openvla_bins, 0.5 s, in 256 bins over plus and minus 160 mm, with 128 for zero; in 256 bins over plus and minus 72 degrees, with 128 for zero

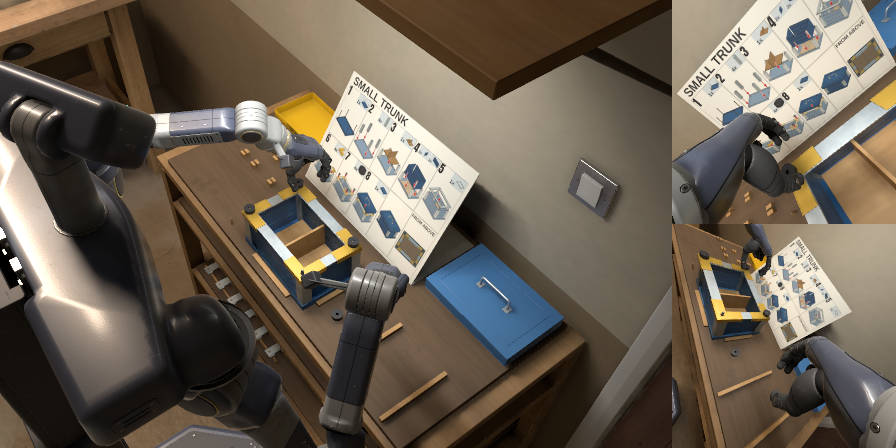R 66 149 1194, 0 65 76, 25 -74 63, 34, tips 15 22 124, 23 71 126, 7 72 125, -10 40 66, -21 39 59. L -63 -101 1510, 0 65 76, -88 37 -31, 55, tips 20 -11 124, 24 -80 126, 6 -80 125, -10 -40 66, -21 -39 60. Base. Camera 1222, 0 -65 -76

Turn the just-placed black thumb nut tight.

128 128 128 128 128 128 91 128 128 128 128 128 128 128 128 128 128 128 128 128 128 128 128 114 141 128 125 125 144 125 125 128 128 128 128 128 128 128 128 128 128 128 128 128 128 128 128
